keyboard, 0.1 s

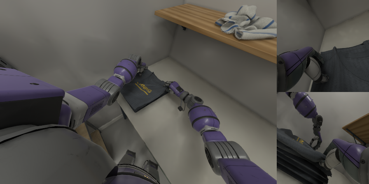R 199 544 428, -41 70 59, -40 -71 57, 4, tips 15 40 123, 16 59 126, 4 57 126, -13 50 122. L 32 548 585, 0 100 0, -40 0 -92, 40, tips 15 -20 124, 21 -75 125, 4 -74 125, -13 -75 122. Base. Head 23 54. Camera 1423, 0 81 58, 100 0 0

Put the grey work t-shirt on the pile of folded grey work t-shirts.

R> x4 L> f1
